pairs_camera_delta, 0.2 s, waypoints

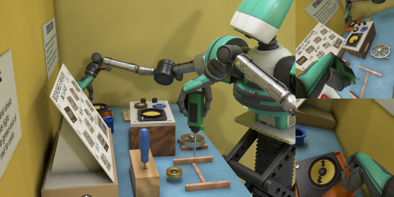R -295 28 1671, 2 96 29, -68 22 -69, 6, tips 18 31 107, 18 63 108, 7 43 74, -10 40 66, -22 39 60. L 152 42 1131, 2 95 30, 87 13 -47, 36, tips 16 -21 124, 21 -72 126, 5 -71 125, -13 -68 121, -28 -66 109. Base. Camera 593, -2 -95 -30

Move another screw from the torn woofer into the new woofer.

R: position x=-1 y=+3 z=+2 rotation rx=+0.2 ry=+0.0 rz=+0.2 grip=+1 thumb thumb_x=+0 thumb_y=+0 thumb_z=+0 index index_x=+0 index_y=+0 index_z=+0 middle middle_x=+0 middle_y=+0 middle_z=+0 ring ring_x=+0 ring_y=+0 ring_z=+0 little little_x=+0 little_y=+0 little_z=+0 | L: position x=+1 y=-1 z=+0 grip=-15 thumb thumb_x=+1 thumb_y=-38 thumb_z=-14 index index_x=-1 index_y=+22 index_z=-7 middle middle_x=+0 middle_y=+14 middle_z=-5 ring ring_x=+2 ring_y=+5 ring_z=-1 little little_x=+0 little_y=+0 little_z=+0 | base forward=+0 left=+0 turn_left=+0.0
